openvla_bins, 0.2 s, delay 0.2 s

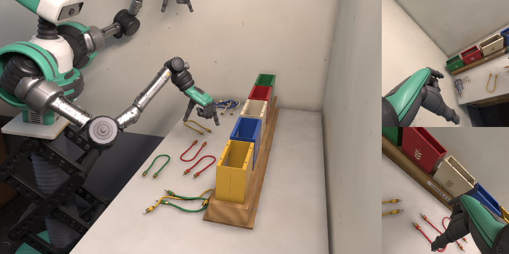R 38 -23 1296, -5 90 42, 98 13 -16, 72, tips 15 -12 123, 15 106 124, 6 43 75, -10 40 66, -21 39 60. L -55 -486 1488, 1 91 42, -100 -2 6, 72, tips 15 12 123, 15 -106 124, 6 -44 74, -10 -40 66, -21 -39 60. Base. Camera 641, -1 -91 -42

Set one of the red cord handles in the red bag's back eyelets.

128 131 129 128 128 128 177 128 131 129 128 124 129 128 128 128 128 128 128 128 128 128 129 128 126 130 130 127 177 128 125 129 128 132 129 128 128 128 128 128 128 128 128 128 128 128 128
